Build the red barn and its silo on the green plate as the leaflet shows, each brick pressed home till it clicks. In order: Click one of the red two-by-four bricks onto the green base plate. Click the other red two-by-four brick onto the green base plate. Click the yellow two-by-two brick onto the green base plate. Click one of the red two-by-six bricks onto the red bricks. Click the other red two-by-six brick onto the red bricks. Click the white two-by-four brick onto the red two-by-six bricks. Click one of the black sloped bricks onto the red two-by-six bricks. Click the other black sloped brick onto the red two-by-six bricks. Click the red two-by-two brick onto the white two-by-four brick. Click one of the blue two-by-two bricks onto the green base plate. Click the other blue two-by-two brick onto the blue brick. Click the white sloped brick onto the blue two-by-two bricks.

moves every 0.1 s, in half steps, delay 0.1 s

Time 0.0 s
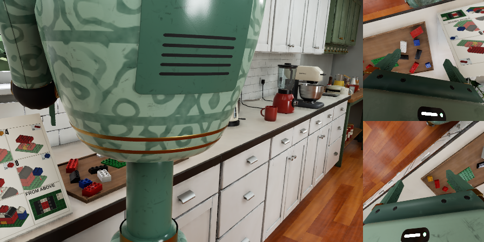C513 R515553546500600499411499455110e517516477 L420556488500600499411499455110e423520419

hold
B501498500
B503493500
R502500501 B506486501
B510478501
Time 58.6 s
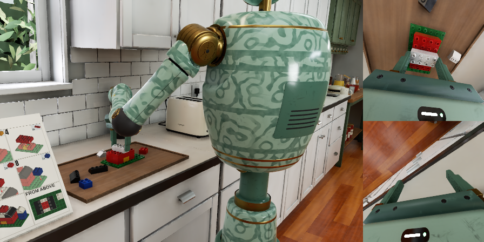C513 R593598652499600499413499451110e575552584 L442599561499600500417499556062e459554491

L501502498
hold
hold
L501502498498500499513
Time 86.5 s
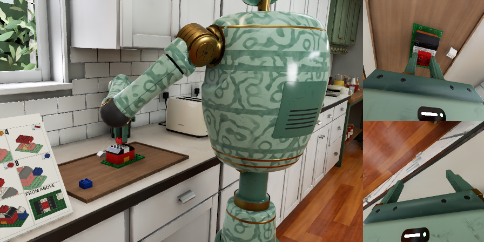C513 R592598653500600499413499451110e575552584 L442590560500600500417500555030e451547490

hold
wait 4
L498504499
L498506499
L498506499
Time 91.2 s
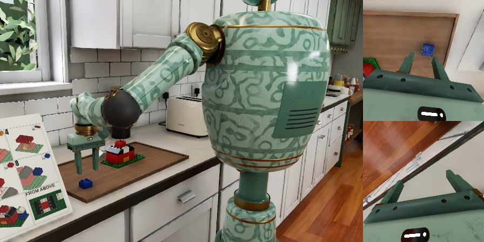C513 R593598653500600499413499451110e575552584 L424600500500600500427501432046e464535441

hold
L500500500500500500500
hold
hold
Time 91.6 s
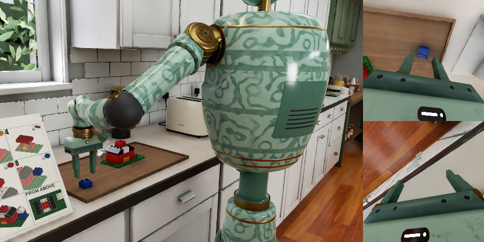C513 R592598653500600499413499451110e575552584 L423601498500600500431500428046e465535440

L503516499
L503534499500498500500
L500538500
L500532500
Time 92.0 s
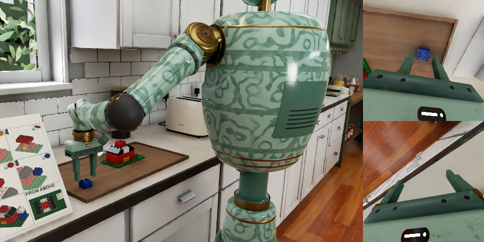C513 R592598653500600499413499451110e575552584 L424605498500600500431500427046e466537441

L500518500
hold
hold
L500498500502500501460
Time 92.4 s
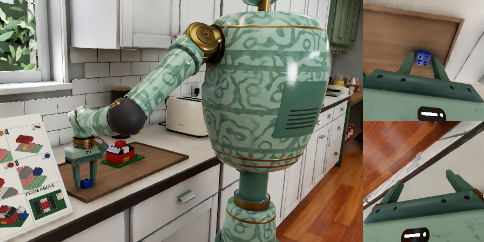C513 R592598653500600499413499451110e575552584 L424610498500600500432500427046e467539442

L500500500500500500460
L500500500500500500463
hold
hold
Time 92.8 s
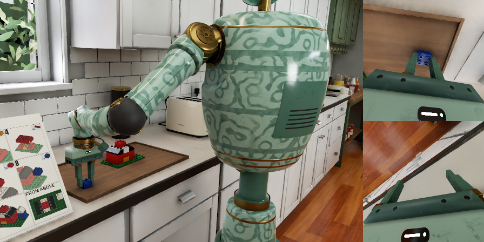C513 R592598653500600499413499451110e575552584 L423610498500600500432500427030e467539442

hold
L503480499
L503460504500502500500e494484490
L509448522500512500500e480478500
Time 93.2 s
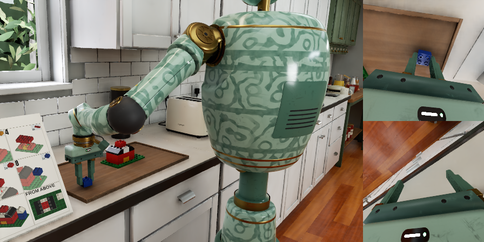C513 R592598653500600499413499451110e575552584 L424607498500600500431500427030e467538442

L516444545498524499500e464472510
L522450570498534499500e451474528
L527460588501542498500
L529462593501546498500
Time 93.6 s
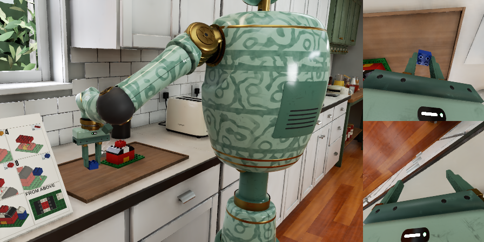C513 R593598653500600499413499451110e575552584 L428596510500600499418499443030e460533444

L532462592501548498500e449490562
L530462591503548499500e461506568
L531464594503546499500e471518577
L532472597502548501500e483534587
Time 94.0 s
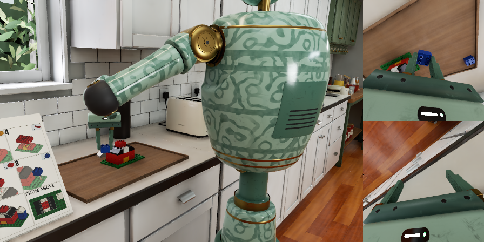C513 R592598653500600499413499451110e575552584 L434588531500600499403500476030e448531458

L531482599502550501500e493542594
L530492600500550500500e502542600
L532496601500548500500e509540604
L533498599502548501500
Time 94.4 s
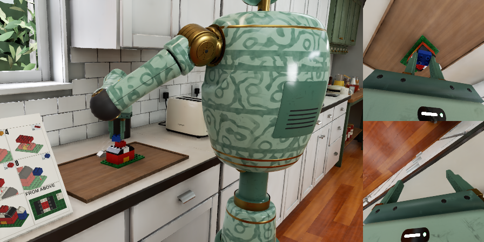C513 R592598653500600499413500451110e575552584 L441585553500600499401500514030e446539479

L533500599502550501500
L531506594502548501500
L525518583502540501500
L517538552502526501500
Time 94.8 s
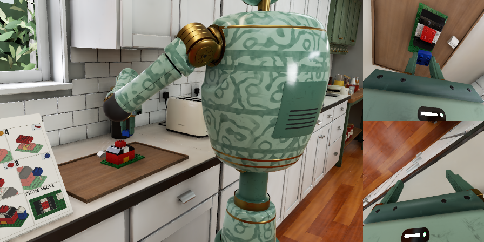C513 R592598653500600499413499451110e575552584 L448586574500600499413501549030e450544502

L509554522504512502500e538534518
L502564505
L501564498
L499554497
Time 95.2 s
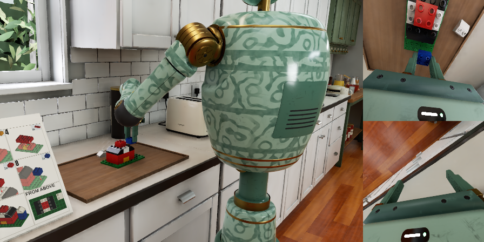C513 R592598653500600499413499451110e575552584 L450597580500600500418500557030e458550509

L499544497
L499524497
hold
hold
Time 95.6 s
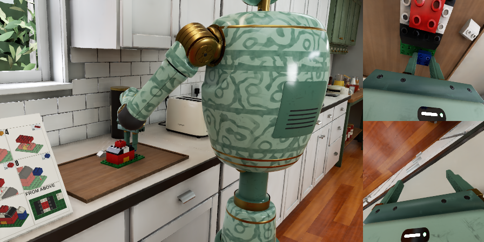C513 R592598653500600499413499451110e575552584 L450605579500600500417500556030e461553508

L501500498
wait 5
L501504498
L501508498
L501508498
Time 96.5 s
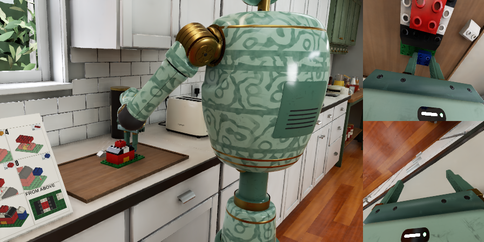C513 R592598653500600499413499451110e575552584 L450605579499600500417500556030e461553508

L502506501
L502506501
L501508498
L499510497
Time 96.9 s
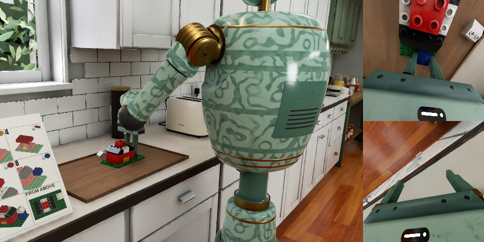C513 R592598653500600499413499451110e575552584 L450607579500600500417500556030e462554508

L499518497
L499526497
L499532497
L499534497
